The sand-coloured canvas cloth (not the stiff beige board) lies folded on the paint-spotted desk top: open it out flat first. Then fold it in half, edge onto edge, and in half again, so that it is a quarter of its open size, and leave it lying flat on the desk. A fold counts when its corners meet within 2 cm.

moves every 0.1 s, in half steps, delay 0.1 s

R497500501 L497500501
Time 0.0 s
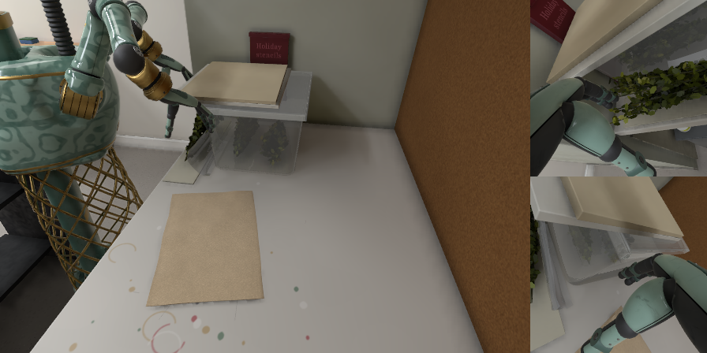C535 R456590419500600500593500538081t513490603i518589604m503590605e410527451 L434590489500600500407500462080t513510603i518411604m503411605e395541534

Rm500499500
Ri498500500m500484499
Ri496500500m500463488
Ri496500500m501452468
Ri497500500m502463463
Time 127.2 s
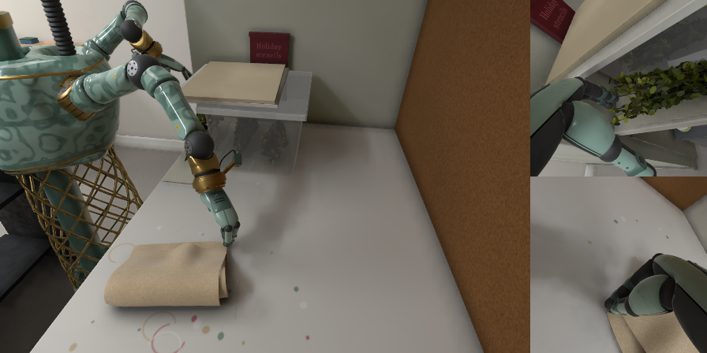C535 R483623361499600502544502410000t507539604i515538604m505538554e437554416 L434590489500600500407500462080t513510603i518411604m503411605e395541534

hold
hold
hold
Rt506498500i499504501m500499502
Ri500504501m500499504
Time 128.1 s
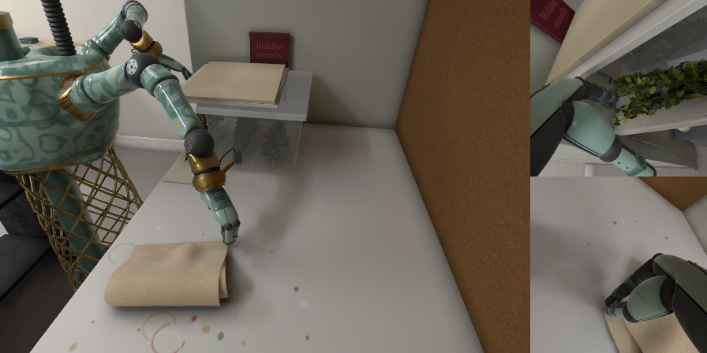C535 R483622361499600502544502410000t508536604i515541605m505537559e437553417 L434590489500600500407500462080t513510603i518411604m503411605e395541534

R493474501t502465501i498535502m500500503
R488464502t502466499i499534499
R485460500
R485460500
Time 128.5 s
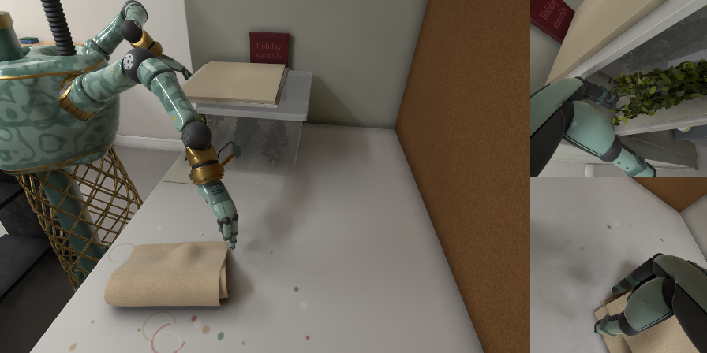C535 R482617361499600502544502410032t511508606i513569608m505537562e435550417 L434590489500600500407500462080t513510603i518411604m503411605e395541534

R489472500t501497500i499506498
Ri499504498
Ri499503498
Ri500503498
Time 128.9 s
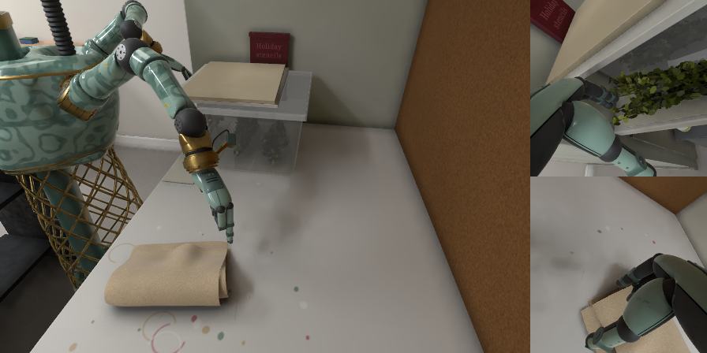C535 R480612361499600502544502410047t512498605i513577607m505537562e433547417 L434590489500600500407500462080t513510603i518411604m503411605e395541534

Ri500503498
R495498502i500504498
Ri500504498
Ri500504498
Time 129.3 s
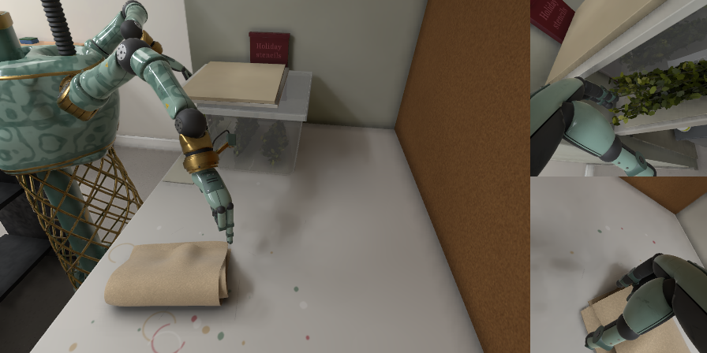C535 R480612361499600502544502410046t513498605i513577607m505537562e433547418 L434590489500600500407500462080t513510603i518411604m503411605e395541534

Ri500503498
Ri500503498
Ri500503498
Ri500504498
Ri500504498
Ri500504498
Ri500504498
Ri500504498
Ri500503498
Ri500503498
Ri500503498
Ri500504498
Ri500504498
Ri500504498
Ri500504498
Ri500503498
Ri500503498
Ri500503498
Ri500504498
Ri500504498
Ri500504498
Ri500504498
Ri500503498
Ri500503498
Ri500503498
Ri500504498
Ri500504498
Ri500504498
Ri500504498
Ri500504498
Ri500503498
Ri500503498
Ri500503498
Ri500504498
Ri500504498
Ri500504498
Ri500504498
Ri500503498
Ri500503498
Ri500503498
Ri500504498
Ri500504498
Ri500504498
Ri500504498
Ri500503498
Ri500503498
Ri500503498
Ri500504498
Ri500504498
Ri500504498
Ri500504498
Ri500504498
Ri500503498
Ri500503498
Ri500503498
Ri500504498
Ri500504498
Ri500504498
Ri500504498
Ri500503498
Ri500503498
Ri500503498
Ri500504498
Ri500504498
R493498495500502500500t500491499i500512497
R483494478500510500500
R473490456498518499500
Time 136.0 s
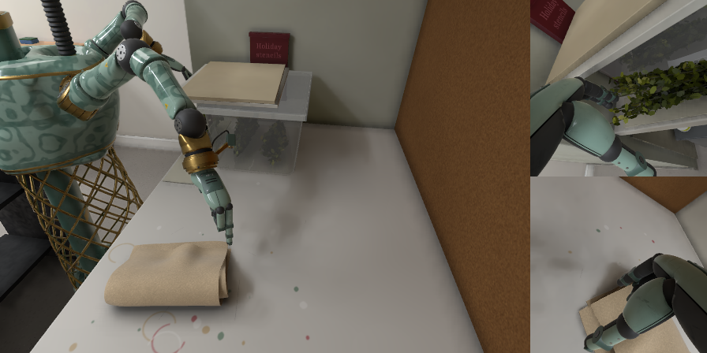C535 R479611359499600502543502410053t512494604i513582606m505537562e433547417 L434590489500600500407500462080t513510603i518411604m503411605e395541534

R465488438498524499500
R461486432498528499500
R462486434498526499500t500499500
R465492444496522498500
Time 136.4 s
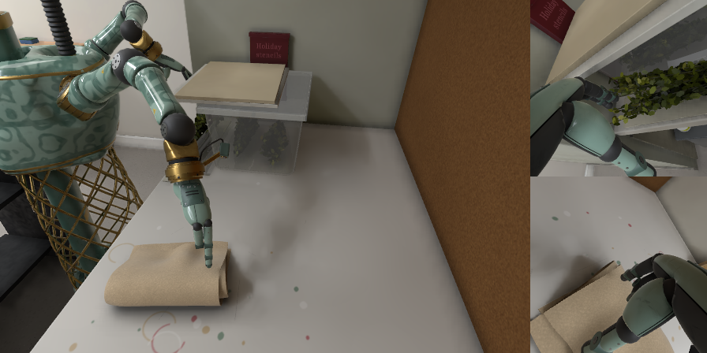C535 R473609346500600501526501403060t513490603i513589604m505537562e433550411 L434590489500600500407500462080t513510603i518411604m503411605e395541534

R466504462498516499500
R468516482498508499500
R472526495498504499500
R475528503
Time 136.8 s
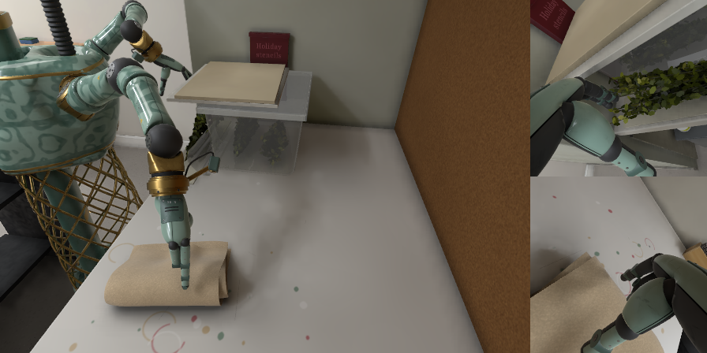C535 R466611338500600500516500401061t513489603i513589604m505537562e431553406 L434590489500600500407500462080t513510603i518411604m503411605e395541534

R482526508
R490524509
R494522508
R496522509
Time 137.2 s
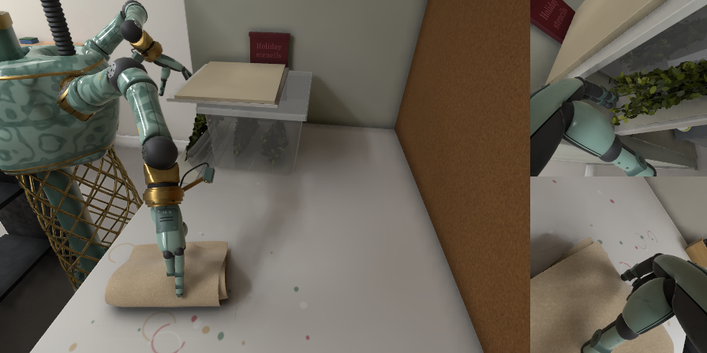C535 R464617339500600500516500401061t513489603i513589604m505537562e432553407 L434590489500600500407500462080t513510603i518411604m503411605e395541534

R496520509
R495518507
R496516505
R497514503
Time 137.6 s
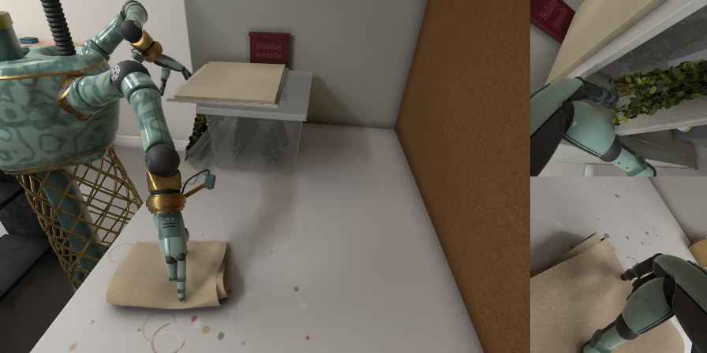C535 R464622340500600500515500401061t513489603i513589604m505537562e433555407 L434590489500600500407500462080t513510603i518411604m503411605e395541534

hold
R497498503
R497488503
R497476503
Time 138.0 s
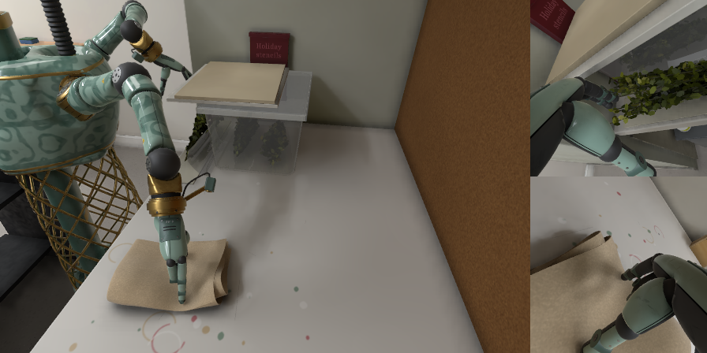C535 R464622340500600500515500401061t513489603i513589604m505537562e433555407 L434590489500600500407500462080t513510603i518411604m503411605e395541534

R497464503
R495458502
R497454501
R497456501
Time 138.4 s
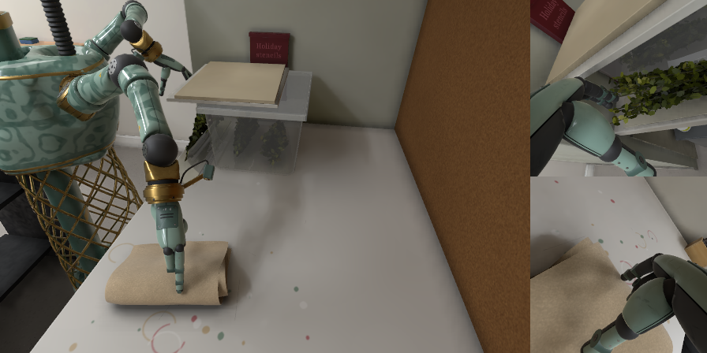C535 R464613340501600500516500401061t513489603i513589604m505537562e431551408 L434590489500600500407500462080t513510603i518411604m503411605e395541534

R497462503
R497468503
hold
R496494500
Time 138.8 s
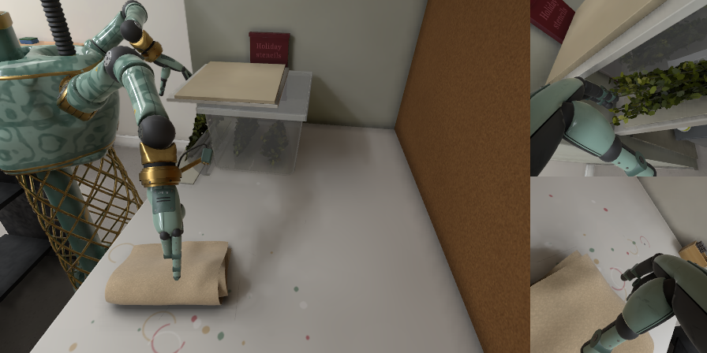C535 R464607340500600500516500401061t513489603i513589604m505537562e430549409 L434590489500600500407500462080t513510603i518411604m503411605e395541534

hold
R497500503
hold
Re515518506
Re523526512
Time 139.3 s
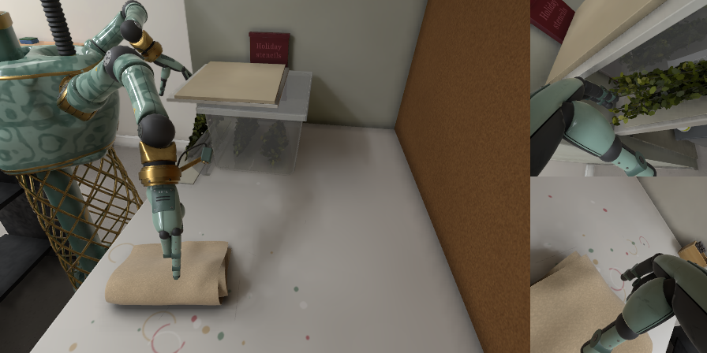C535 R464607340500600500516500401061t513489603i513589604m505537562e430548409 L434590489500600500407500462080t513510603i518411604m503411605e395541534

Re523530512
Re522532509
Re522536509
Re522540509
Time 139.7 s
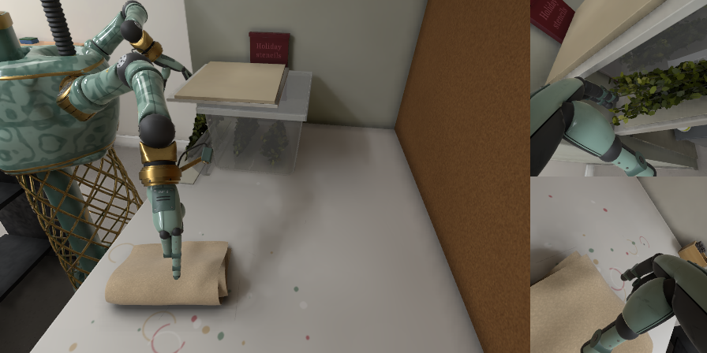C535 R464607340500600500515500401061t513489603i513589604m505537562e435553412 L434590489500600500407500462080t513510603i518411604m503411605e395541534

Re519542506
Re516544502
R496500500497496501500e513538501
R493500497494486504500e506520500
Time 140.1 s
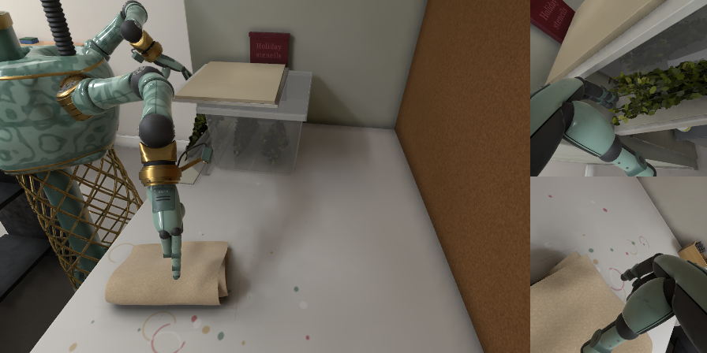C535 R464607340500600500516500401061t513489603i513589604m505537562e439562415 L434590489500600500407500462080t513510603i518411604m503411605e395541534

R491500496493478506500
R489500495490474509500
R489502495487470510500
R489502495487468510500
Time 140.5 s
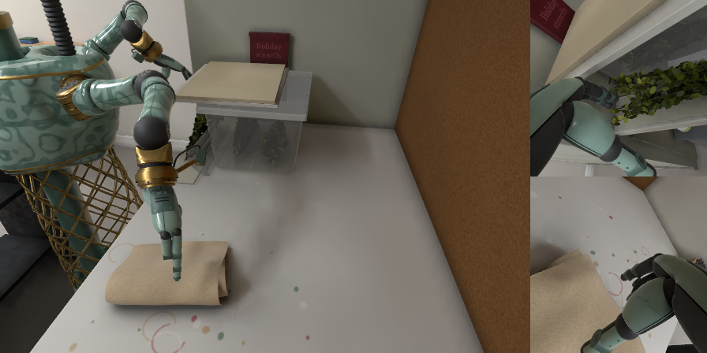C535 R462607339496600494530496405061t513489603i513589604m505537562e439561415 L434590489500600500407500462080t513510603i518411604m503411605e395541534

R490500494490468509500
R488500493489468511500
R487502495487468510500
R487502495487468510500e491488490
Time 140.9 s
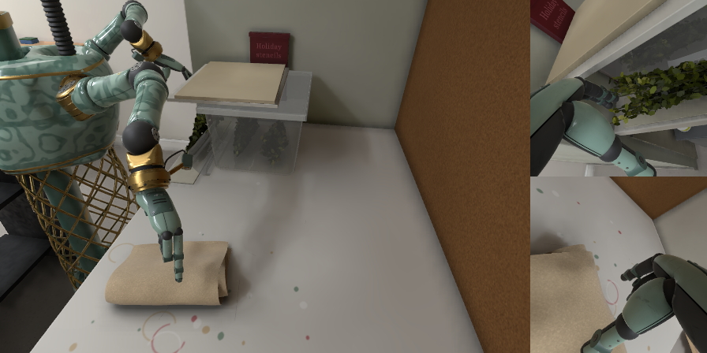C535 R461608337491598484552491415061t513489603i513589604m505537562e437557415 L434590489500600500407500462080t513510603i518411604m503411605e395541534

R487502495487468510500
R487502495489468511500
R487502495489468511500
R488502493487468510500
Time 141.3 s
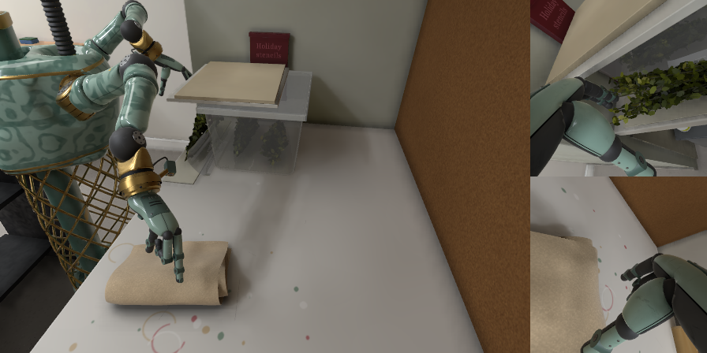C535 R458608334489595471574489433061t513489603i513589604m505537562e433551411 L434590489500600500407500462080t513510603i518411604m503411605e395541534

R488502493487468510500
R487502495486468512500
R487502495486468512500
R487502495487468510500
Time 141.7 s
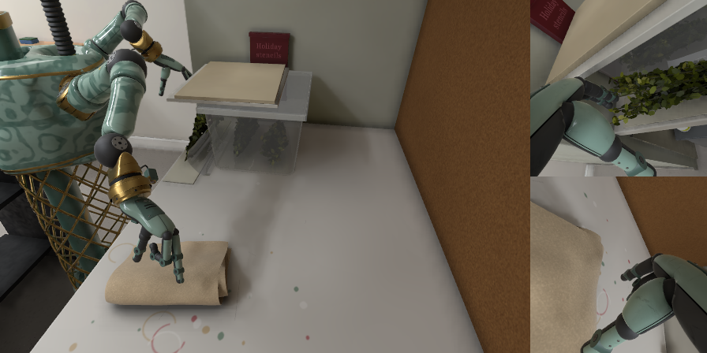C535 R456609332490591460588489454061t513489603i513589604m505537562e430550408 L434590489500600500407500462080t513510603i518411604m503411605e395541534

R487502495489470511500
R485504494489470511500
R485502494487468510500
R485502494487468510500
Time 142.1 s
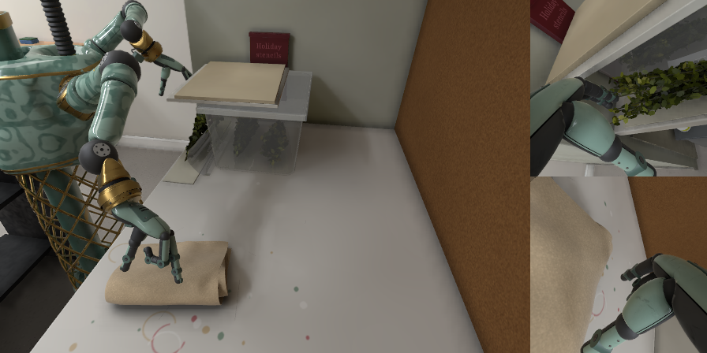C535 R454609330494586450597493476061t513489603i513589604m505537562e428550404 L434590489500600500407500462080t513510603i518411604m503411605e395541534

R489508495490472509500
R491524496492478508500
R493536497494484504500
R494542500
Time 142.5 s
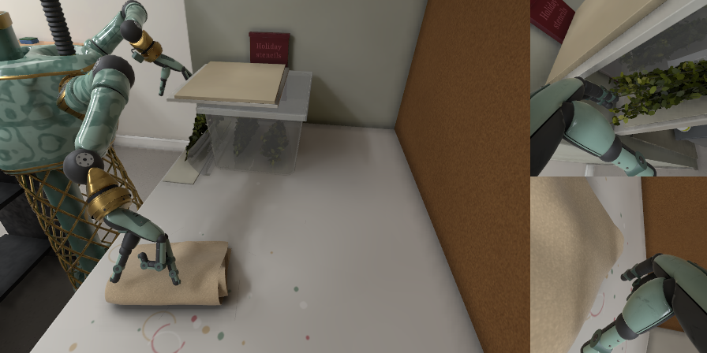C535 R453612329498583444600498494061t513489603i513589604m505537562e427552401 L434590489500600500407500462080t513510603i518411604m503411605e395541534

R497540503
R497532503
R497526503
R497524503
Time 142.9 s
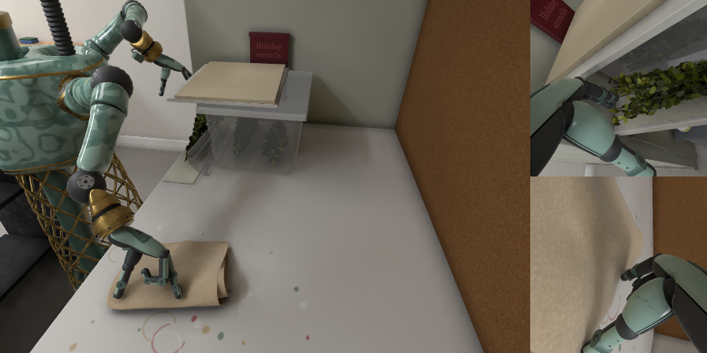C535 R453620328500582442600499498061t512489603i513589604m505537562e426555398 L434590489500600500407500462080t513510603i518411604m503411605e395541534

R497518501
R497510501
R497494503
R497470501i501500500
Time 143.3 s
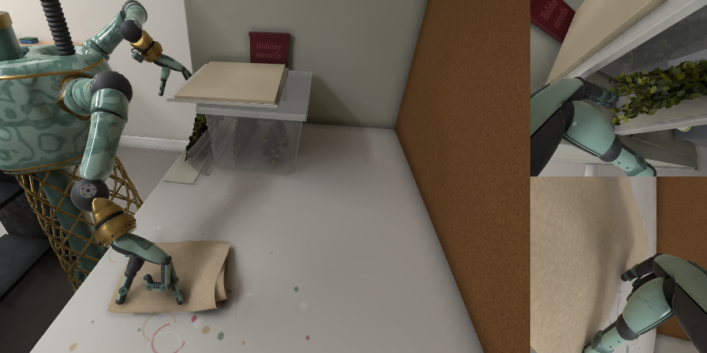C535 R453623328500582442600499498062t511489603i512589604m505537562e426557397 L434590489500600500407500462080t513510603i518411604m503411605e395541534

R506448500t502501500
R525440502500500500500
R547448502
R565466501
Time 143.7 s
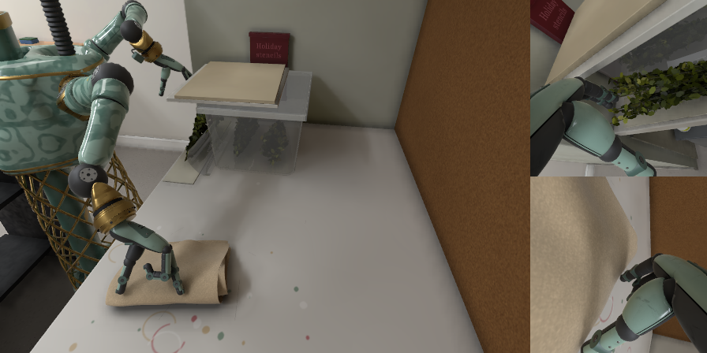C535 R457613328499582443600499498059t513490603i513587605m505537562e428553401 L434590489500600500407500462080t513510603i518411604m503411605e395541534

R567492500
R548520498
R524536499
R506538502
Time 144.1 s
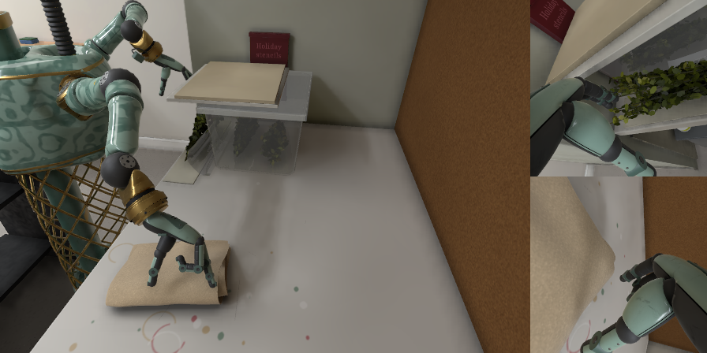C535 R469613328499582443600499497059t513490603i513587605m505537562e429558400 L434590489500600500407500462080t513510603i518411604m503411605e395541534

R497534503
R496528505
R496524505
R496524505i500502499
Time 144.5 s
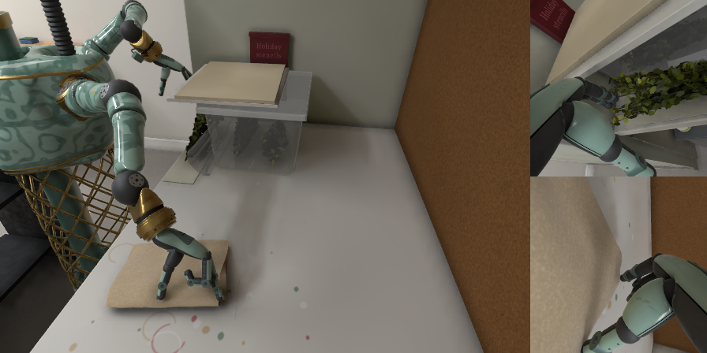C535 R470620328499582443600499497060t513490603i513587604m505537562e429562398 L434590489500600500407500462080t513510603i518411604m503411605e395541534

R495518502
R495508502i500503499
hold
hold
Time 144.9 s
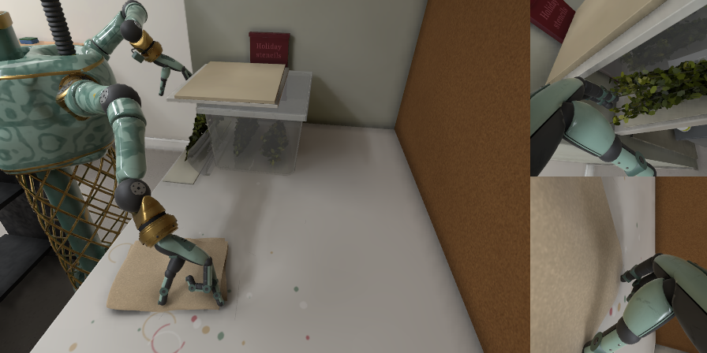C535 R470624328499582442600499497059t512490603i513587604m505537562e429564397 L434590489500600500407500462080t513510603i518411604m503411605e395541534

Rt502499500i500502499
Rt503499500
hold
Rt504500500
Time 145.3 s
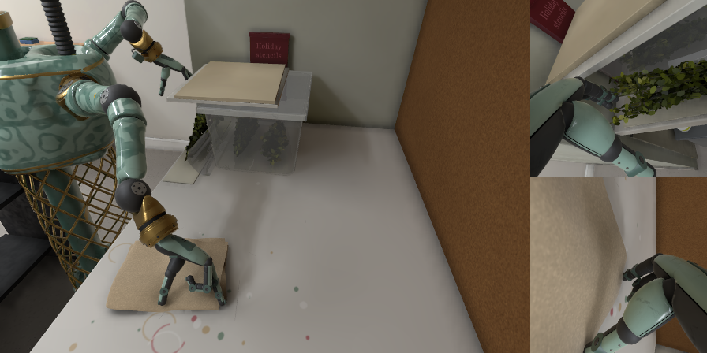C535 R470624328499582443600499497061t511489603i513588604m505537562e429564397 L434590489500600500407500462080t513510603i518411604m503411605e395541534

hold
Rt505501500
hold
Rt505502500
Rt506502500
Rt507502500i500503499
R497496503t508503501
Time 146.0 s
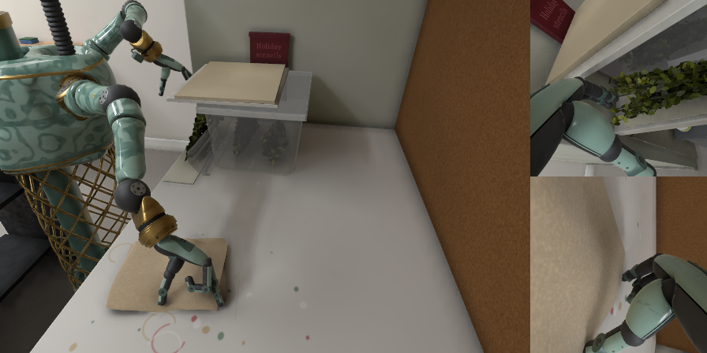C535 R470624328499582443600499497059t512491602i513588604m505537562e429564397 L434590489500600500407500462080t513510603i518411604m503411605e395541534

R498472504
R498446506t506502500i501500500
R484428517505500498500t501500500i500499500
R471424533514500497500t496497501i500498501
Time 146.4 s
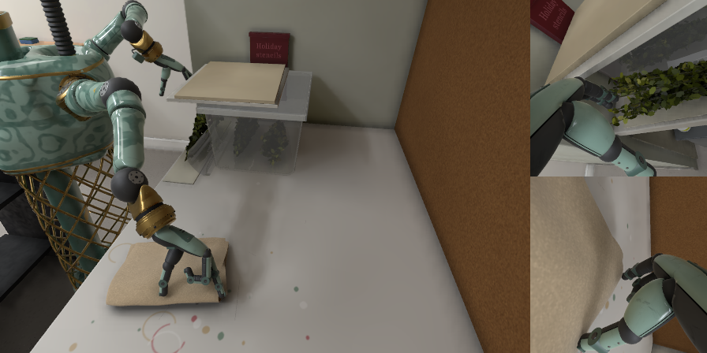C535 R469614329500583444600499498058t519493603i513590603m505537562e429557400 L434590489500600500407500462080t513510603i518411604m503411605e395541534

R457434551522500494500e494446530
R447448565526498494500t497497500e489446532
R443456569530498495500t497499500e483450530
R444460567530498495500e480454526
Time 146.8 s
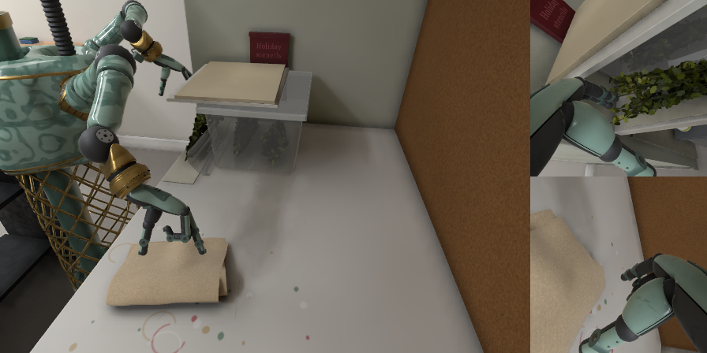C535 R459602342504592460600495498061t514489603i513589604m505537562e426544407 L434590489500600500407500462080t513510603i518411604m503411605e395541534

R447462565530498495500e480460522
R454464559528498494500e479468519
R461472547521500496500
R471480533516500498500
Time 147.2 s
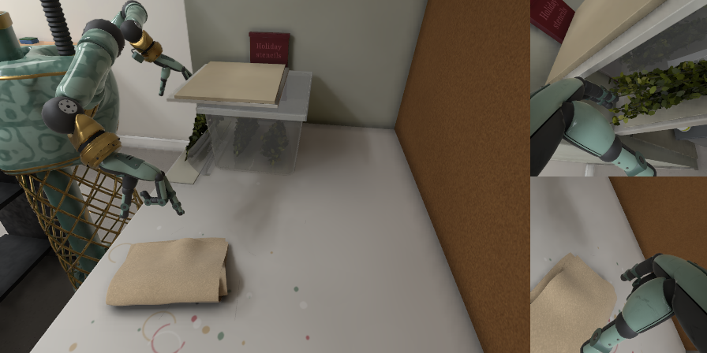C535 R450595355509597478600491498061t513489603i513589604m505537562e421536412 L434590489500600500407500462080t513510603i518411604m503411605e395541534

R485490520
hold
R497500501
hold
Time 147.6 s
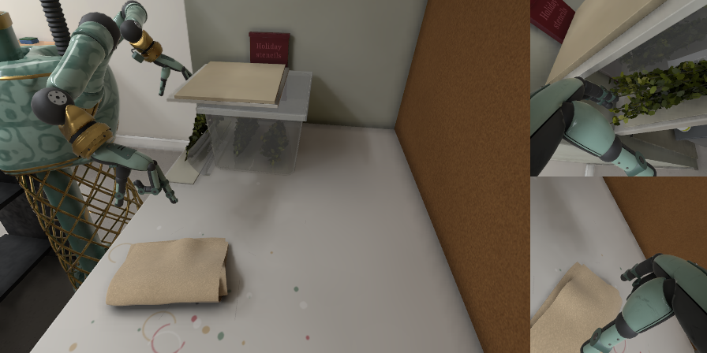C535 R448593357509598482600491498061t513490603i513589604m505537562e420535413 L434590489500600500407500462080t513510603i518411604m503411605e395541534

hold
hold
hold
hold
